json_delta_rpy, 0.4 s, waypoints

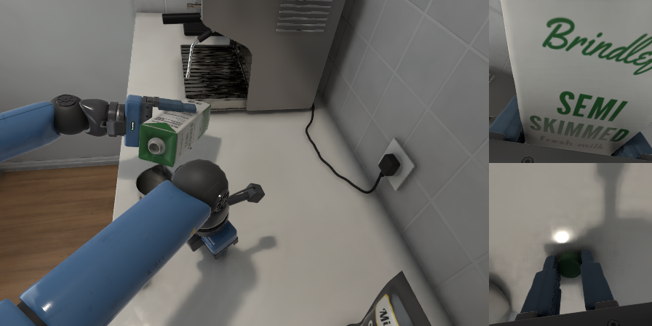R 668 -51 17, 17 4 -99, -1 -100 -5, 26. L 751 153 131, 83 -52 -17, -32 -21 -93, 71. Camera 486 -270 565, 50 46 -73, 75 -65 10

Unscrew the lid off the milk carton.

{"right": {"position": {"x": 0.1, "y": 0.0, "z": -0.2}, "rotation": {"roll": 0.1, "pitch": 0.0, "yaw": 0.0}, "grip": 0.47}, "left": {"position": {"x": -0.6, "y": -0.2, "z": 1.3}, "rotation": {"roll": 0.1, "pitch": -0.2, "yaw": 0.0}, "grip": 0.71}}
